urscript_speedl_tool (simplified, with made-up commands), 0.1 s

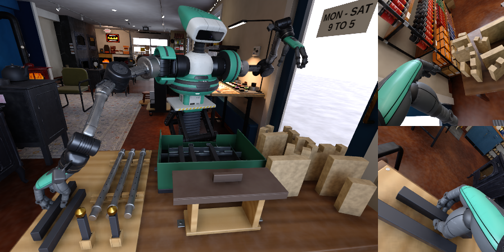R -378 436 392, 0 100 0, -99 0 -12, 15, tips 15 33 123, 24 63 125, 6 63 124, -10 41 57, -22 41 52. L 510 30 933, 1 100 0, -41 0 91, 96, tips 15 12 123, 21 -106 124, 4 -106 125, -13 -107 122, -28 -104 102. Base. Camera 455, 2 38 92, 100 -4 0

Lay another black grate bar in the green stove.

right: speedl(in_tool([-0.005, -0.027, -0.166, 0.00, 0.00, 0.00]), a=5)
right: rq_move(255)
right: set_thumb([0.000, 0.000, 0.000])
right: set_index([0.000, 0.000, 0.000])
right: set_middle([0.000, 0.000, 0.000])
right: set_ring([0.000, 0.000, 0.000])
right: set_little([0.000, 0.000, 0.000])
left: speedl(in_tool([0.000, 0.000, 0.000, 0.00, 0.00, 0.00]), a=5)
left: rq_move(0)
left: set_thumb([0.000, 0.000, 0.000])
left: set_index([0.000, 0.000, 0.000])
left: set_middle([0.000, 0.000, 0.000])
left: set_ring([0.000, 0.000, 0.000])
left: set_little([0.000, 0.000, 0.000])
set_base([0.000, 0.000, 0.00])
